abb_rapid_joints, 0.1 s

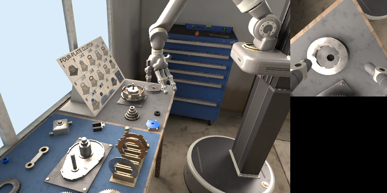R joints 7 42 15 109 -29 38 -120, 568 46 53, -2 -1 -100, -66 75 0, 109, tips 0 -67 176, 30 125 157, 0 65 178, -30 123 159. Torso joints 819. Camera 548 1079 570, 6 -86 -51, -99 -10 4
MoveAbsJ [6.7,42.1,14.7,108.9,-29.1,37.8,-119.8], vmax, fine, tool0;
g_MoveTo 108.5;
Set_thumb [0.0,-67.1,176.0];
Set_index [30.3,124.9,156.7];
Set_middle [0.0,64.7,177.7];
Set_ring [-30.3,122.5,159.0];
Set_torso [819.1];

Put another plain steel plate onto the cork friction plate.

MoveAbsJ [7.9,43.0,15.6,107.1,-30.9,40.3,-124.7], vmax, fine, tool0;
g_MoveTo 108.9;
Set_thumb [0.0,-67.2,175.9];
Set_index [30.3,125.6,156.5];
Set_middle [0.0,65.2,177.7];
Set_ring [-30.3,124.9,156.7];
